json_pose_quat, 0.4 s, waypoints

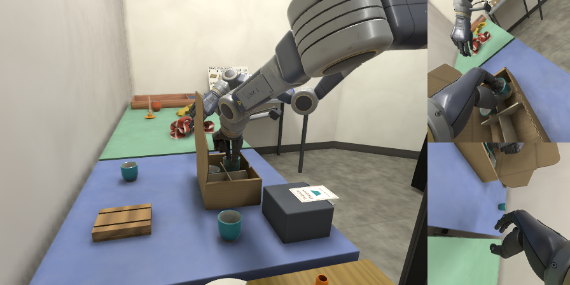R 681 -223 114, 62 0 -79, 4 100 3, 36, tips 15 21 124, 24 72 125, 6 72 125, -10 40 66, -21 40 60. L 497 17 75, 0 -9 -100, -38 92 -8, 0, tips 15 -39 124, 24 -54 125, 7 -55 125, -10 -43 56, -22 -41 51. Base. Camera 398 721 374, 21 -93 -32, -98 -21 -1
{"right": {"position": [0.681, -0.223, 0.114], "rotation": [0.328, 0.022, 0.945, 0.009], "gripper": 0.036, "thumb": [0.015, 0.021, 0.124], "index": [0.024, 0.072, 0.125], "middle": [0.006, 0.072, 0.125], "ring": [-0.010, 0.040, 0.066], "little": [-0.021, 0.040, 0.060]}, "left": {"position": [0.497, 0.017, 0.075], "rotation": [0.011, 0.191, -0.980, 0.045], "gripper": 0.000, "thumb": [0.015, -0.039, 0.124], "index": [0.024, -0.054, 0.125], "middle": [0.007, -0.055, 0.125], "ring": [-0.010, -0.043, 0.056], "little": [-0.022, -0.041, 0.051]}, "base": [0.000, 0.000, 0.000]}

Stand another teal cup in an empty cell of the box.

{"right": {"gripper": 0.037, "index": [0.024, 0.072, 0.126]}, "left": {"position": [0.497, 0.016, 0.054], "rotation": [0.010, 0.191, -0.980, 0.045], "thumb": [0.016, -0.055, 0.118], "index": [0.022, -0.046, 0.122], "middle": [0.006, -0.046, 0.121], "ring": [-0.011, -0.043, 0.056], "little": [-0.021, -0.041, 0.051]}}
